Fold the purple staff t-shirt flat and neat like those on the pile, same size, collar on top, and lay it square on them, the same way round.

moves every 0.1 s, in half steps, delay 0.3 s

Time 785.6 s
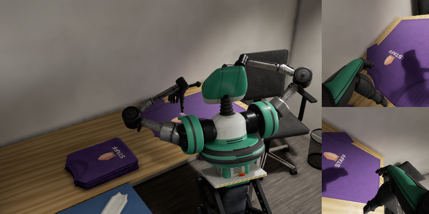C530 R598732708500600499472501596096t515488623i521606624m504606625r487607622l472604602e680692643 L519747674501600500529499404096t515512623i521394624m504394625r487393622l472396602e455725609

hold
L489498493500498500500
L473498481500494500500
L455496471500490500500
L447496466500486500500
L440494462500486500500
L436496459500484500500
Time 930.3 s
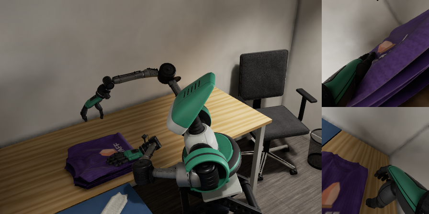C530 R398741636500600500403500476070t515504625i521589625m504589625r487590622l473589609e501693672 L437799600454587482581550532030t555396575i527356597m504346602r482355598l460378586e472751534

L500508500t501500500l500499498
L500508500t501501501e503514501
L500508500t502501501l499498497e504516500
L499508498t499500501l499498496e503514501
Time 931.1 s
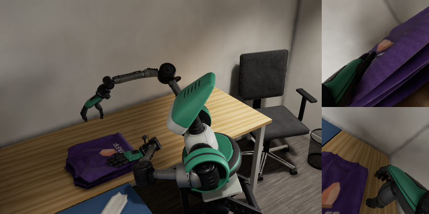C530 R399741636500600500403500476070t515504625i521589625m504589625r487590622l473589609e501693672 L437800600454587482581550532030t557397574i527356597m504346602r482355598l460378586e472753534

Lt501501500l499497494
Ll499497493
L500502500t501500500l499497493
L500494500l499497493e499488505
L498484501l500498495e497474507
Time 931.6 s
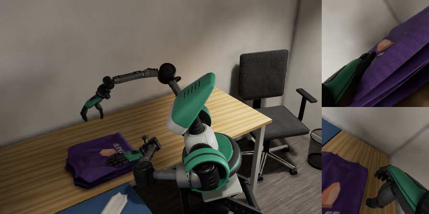C530 R399741636500600500403500476070t515504625i521589625m504589625r487590622l473589609e501693672 L437800600454587483581549532030t556396575i527356597m504346602r482355597l460376583e472754534

L497476499t499500500l500501501e494466506
L500468500l500502502e494462506
L502464499e495460503
L500460500l500499499e496458505
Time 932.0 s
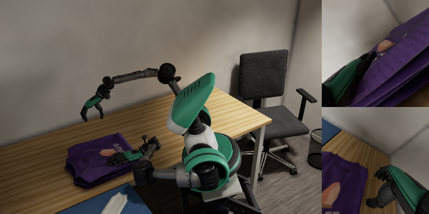C530 R398741636500600500403500476070t515504625i521589625m504589625r487590622l473589609e501693672 L437799600454587482581549532030t557397575i527356597m504346602r482355597l459373580e472752534

L500462500l500499498e497460502
L500464500e497464502
L500464500l500501500e498466501
L500466500l500501501e500470500
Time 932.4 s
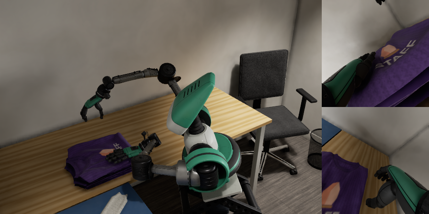C530 R398741636500600500403500476070t515504625i521589625m504589625r487590622l473589609e501693672 L437792600453587482580550532030t556396574i527356597m504346602r482355597l460377585e471744535

L500470500e501474502
L500476496500502500500
L499482487499508498500e492496475
L496484474499512498500e486506453
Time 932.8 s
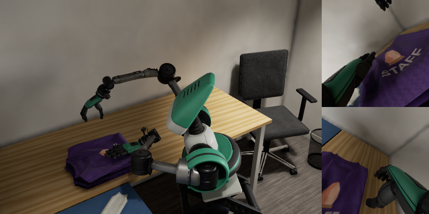C530 R398741636500600500403500476070t515504625i521589625m504589625r487590622l473589609e501693672 L437785600453587482580550532030t556397574i527356597m504346602r482355597l460377584e470737535

L493484465500518496500e484512435
L492482460500520496500e485510425
L492478456500524496500
L493478453500526496500
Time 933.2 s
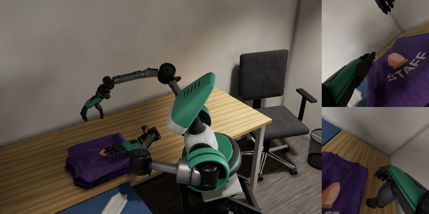C530 R398741636500600500403500476070t515504625i521589625m504589625r487590622l473589609e501693672 L437781598453587484582549528030t556397574i527356597m504346602r482355597l460377585e469735530

L490474448500528496500
L490474445500528496500
L490472445500528496500
L489472443500530496500e525476394
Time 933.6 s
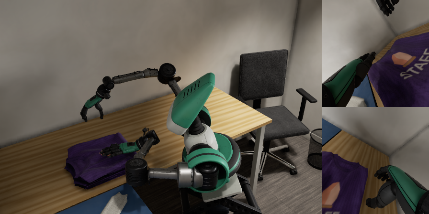C530 R398741636500600500403500476070t515504625i521589625m504589625r487590622l473589609e501693672 L435777589454588491587547514030t556397574i527356597m504346602r482355597l460377585e466734514

L489472443499530494500e534476393
L489474443499530494500e541482394
L490474445500530496500e549488398
L489476446500528496500
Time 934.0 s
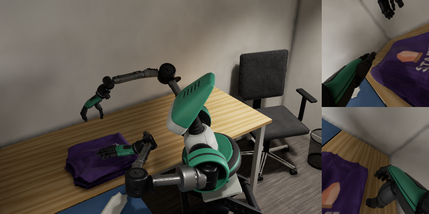C530 R398741636500600500403500476070t515504625i521589625m504589625r487590622l473589609e501693672 L433772579456590500590544496030t556397574i527356597m504346602r482355597l460377585e469730493

L488472449500528496500
L492476451499526494500
L492478456500524496500
L492480460501522497500
